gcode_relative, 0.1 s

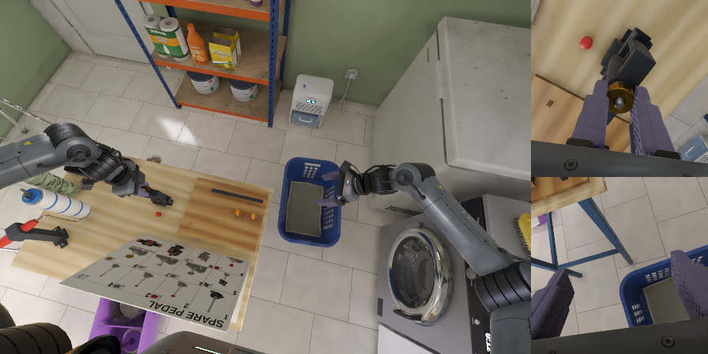R 498 -136 94, -3 65 -76, 99 -8 -11, 94. L 342 464 146, 0 0 -100, 93 38 0, 24. Base. Camera 214 13 844, 35 8 -93, 23 -97 0

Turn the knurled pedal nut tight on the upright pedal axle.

T2 G91 G1 X0.0 Y0.0 Z0.0 A0.0 B0.0 C-11.3 S17.2
